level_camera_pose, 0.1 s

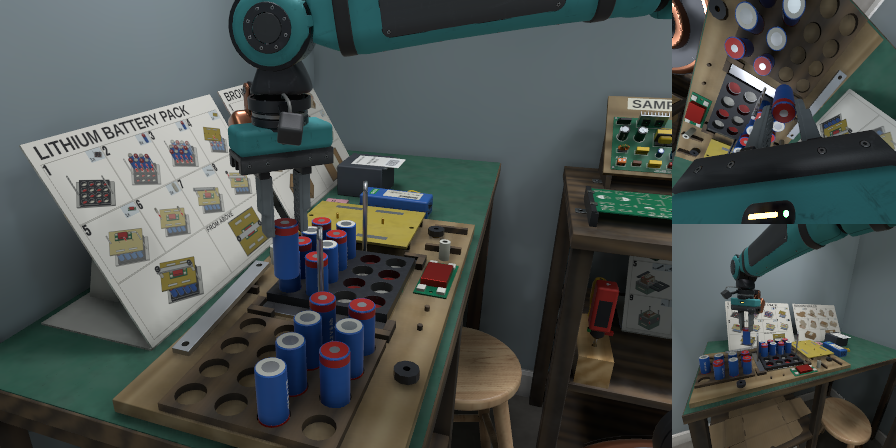R -64 242 592, -1 100 0, -90 -1 -44, 31. Camera 1217, 0 38 92, 100 1 0
R484560398499600500410499456031

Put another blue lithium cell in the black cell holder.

R489556413500600500410500456024
